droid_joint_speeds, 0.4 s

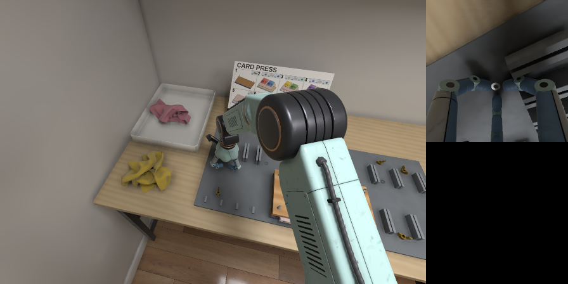R joints -28 51 85 -5 38 88, 486 277 12, 0 0 -100, 57 -82 0, 23, tips 0 -19 132, 17 10 133, -17 10 133. Torso joints 293. Base. Camera 44 227 738, 60 14 -79, 23 -97 0

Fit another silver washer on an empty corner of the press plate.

[0.00, 0.03, -0.02, 0.00, -0.01, 0.00, 0.83, 0.000, 0.000, 0.000, 0.000, 0.000, 0.000, 0.000, 0.000, 0.000, 0.000, 0.000, 0.000, 0.000]
